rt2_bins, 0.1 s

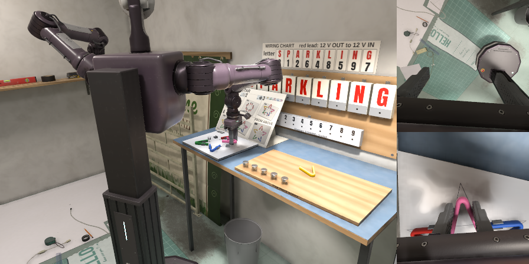R 486 -218 52, 0 0 -100, -97 22 0, 32. L 327 462 331, 0 0 -100, 0 -100 0, 110. Base. Camera -777 -601 571, 86 40 -33, 40 -91 -5

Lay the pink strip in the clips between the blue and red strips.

0 128 127 128 128 128 128 199 128 128 128 128 128 128 0 128 128 128
